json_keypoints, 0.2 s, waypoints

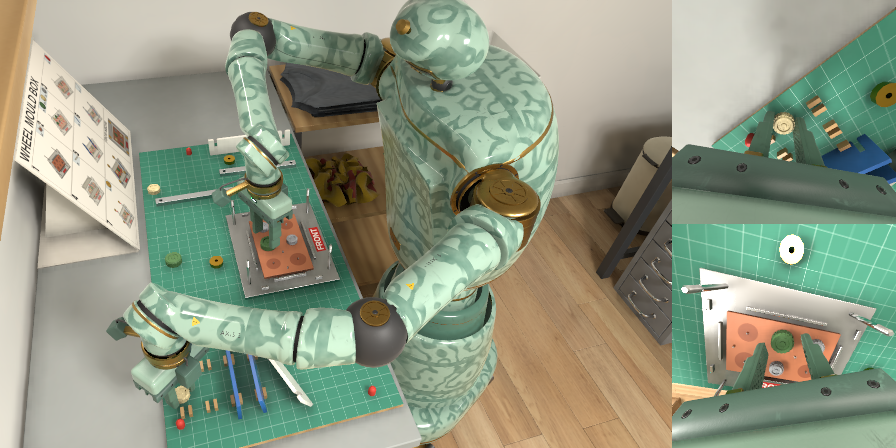R 454 5 58, 0 0 -100, 43 -91 0, 45. L 656 286 23, 0 0 -100, -77 -64 0, 26. Base. Camera 598 775 867, -25 -67 -70, -95 29 6
{"right": {"points": [454.3, 4.4, 178.4, 440.3, 33.9, 58.5, 467.7, -24.6, 58.3]}, "left": {"points": [656.4, 286.0, 142.5, 638.6, 271.5, 22.5, 673.9, 300.8, 22.5]}, "base": [0.0, 0.0, 0.000]}

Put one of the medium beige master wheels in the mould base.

{"right": {"points": [471.4, -15.0, 204.8, 457.2, 14.6, 84.9, 484.6, -43.9, 84.6]}, "left": {"points": [656.3, 285.9, 142.3, 648.7, 279.7, 22.3, 664.2, 292.6, 22.3]}, "base": [0.1, 0.2, 0.000]}
